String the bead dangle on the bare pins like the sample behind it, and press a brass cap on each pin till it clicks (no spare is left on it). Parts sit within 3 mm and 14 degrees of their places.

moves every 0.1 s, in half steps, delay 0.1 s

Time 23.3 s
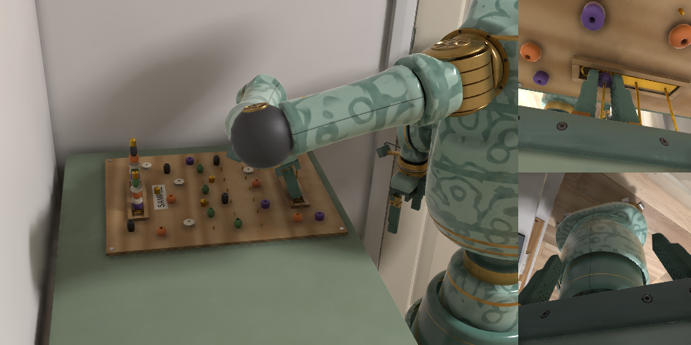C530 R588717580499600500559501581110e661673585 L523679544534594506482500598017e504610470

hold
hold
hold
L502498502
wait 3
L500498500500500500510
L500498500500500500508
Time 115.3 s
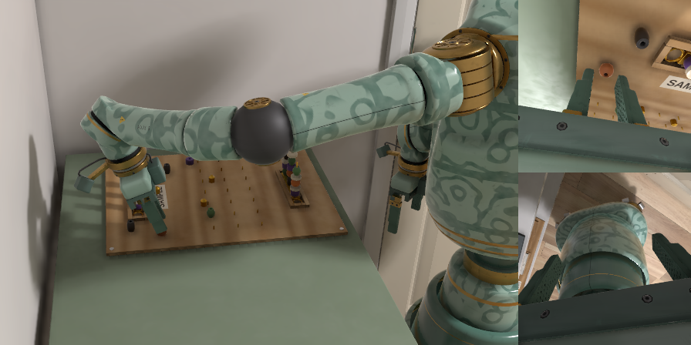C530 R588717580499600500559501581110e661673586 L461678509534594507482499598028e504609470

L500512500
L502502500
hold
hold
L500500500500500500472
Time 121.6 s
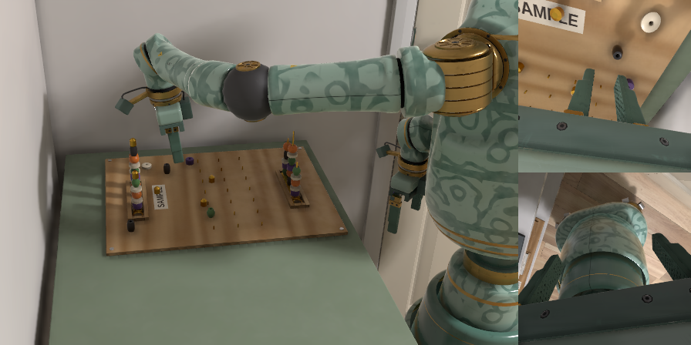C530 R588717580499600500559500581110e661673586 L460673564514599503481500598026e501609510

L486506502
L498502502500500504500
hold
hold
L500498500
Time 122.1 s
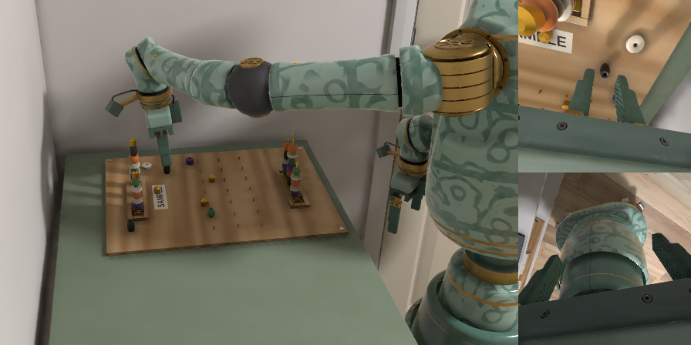C530 R588717580499600500559501581110e661673586 L457674565512599503481499598026e501610512

L500506500
L500520500
L502528500
L500526500
L500516500
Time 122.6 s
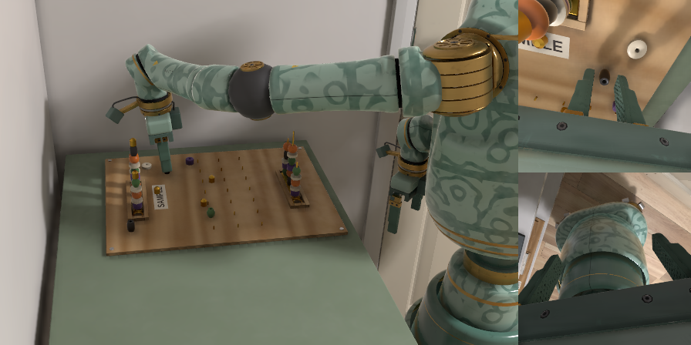C530 R588717580499600500559501581110e661673586 L457679565512599503481499598026e502612514

L502506500
hold
hold
hold
L500498500500500500474
hold
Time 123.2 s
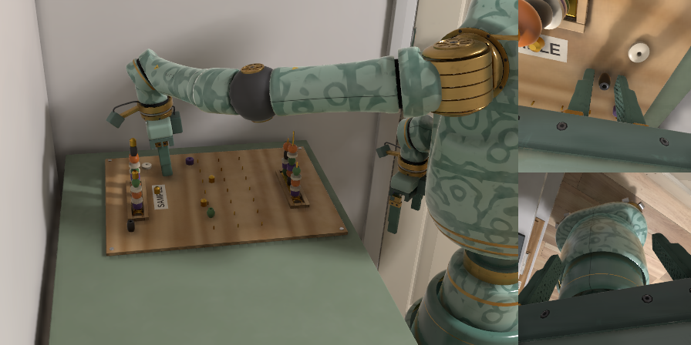C530 R588717580499600500559501581110e661673586 L457680565512599503481499598018e502613514

hold
hold
L502492500
L504476500
L522460500
L554452496
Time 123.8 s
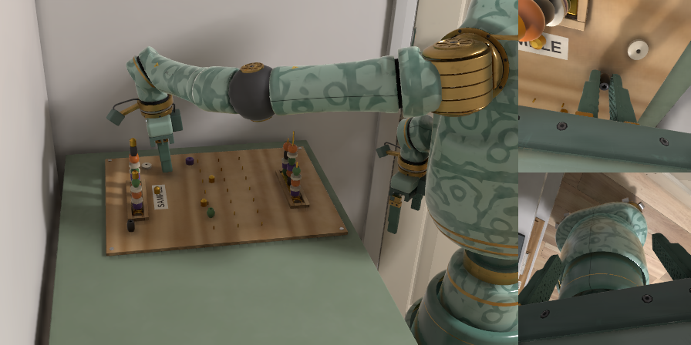C530 R588717580499600500559501581110e661673586 L458677565511599503481499598013e501611510

L580448490
L590446484
L594448482
L596450482
L596452482
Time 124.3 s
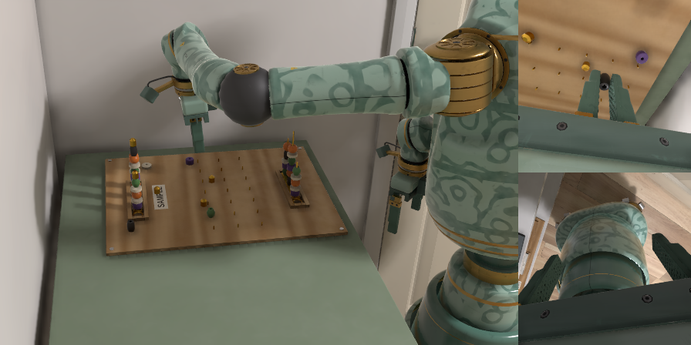C530 R588717580499600500559501581110e661673586 L479663562511599503481499598013e499603491

L596452480
L596454480
L598456480
L598458482
L598462484
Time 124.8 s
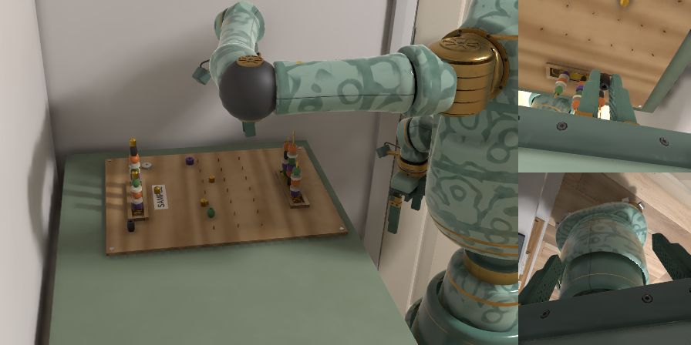C530 R588717580499600500559501581110e661673586 L505651556511599503481499598013e500596482

L584474488
L560488494
L536496498
hold
L504500500
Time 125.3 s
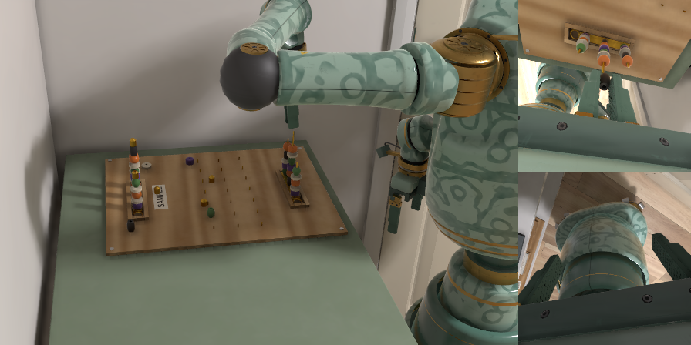C530 R588717580499600500559501581110e661673586 L521646554512599502481500598013e500593482

hold
hold
L500504500
L502508498
L502512498
L500516500
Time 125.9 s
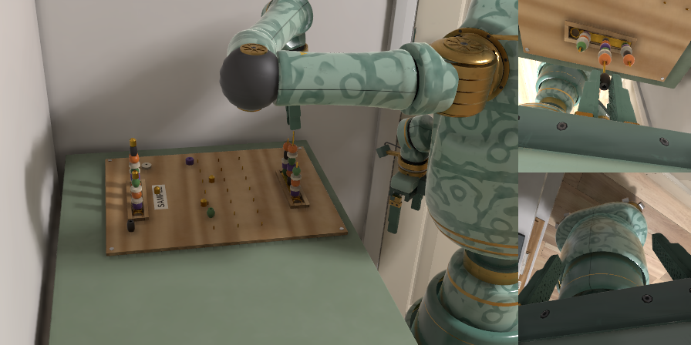C530 R588717580499600500559501581110e661673586 L521648554512599502481500598013e500594482

L500522500
L500528500
L500528500
L502522500
L502512500
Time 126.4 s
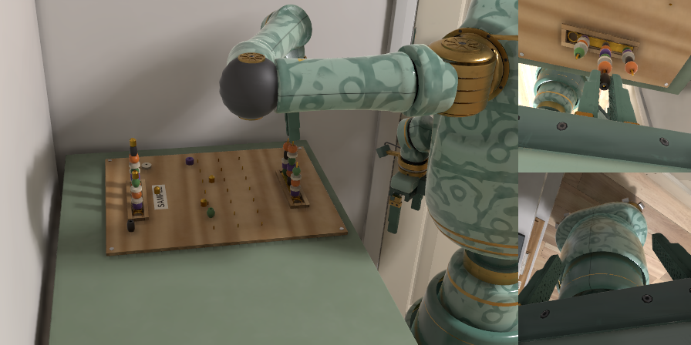C530 R588717580499600500559501581110e661673586 L521654554512599502481500598013e500597482

hold
hold
L500498500500500500510
L500498500500500500508
hold
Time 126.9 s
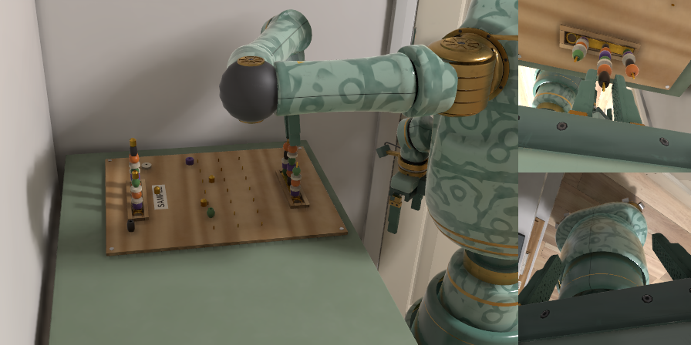C530 R588717580499600500559501581110e661673586 L521655554512599502481500598023e500598482

hold
L500498498
L490492496
L476484494
L450478490
L430478484
